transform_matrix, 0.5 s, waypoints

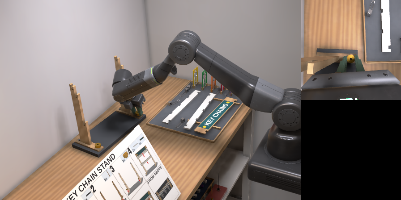R 746 -32 47, 1 -38 -93, -100 -5 1, 23. Base. Camera -242 1352 1107, 47 -72 -51, -86 -51 -8
matrix: 0.047 -0.999 0.011 0.746 -0.926 -0.048 -0.375 -0.032 0.375 0.007 -0.927 0.047; gripper: 0.023
base: 0.000 0.000 0.000

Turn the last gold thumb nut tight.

matrix: 0.026 -1.000 0.004 0.746 -0.926 -0.025 -0.376 -0.033 0.376 0.006 -0.927 0.047; gripper: 0.034
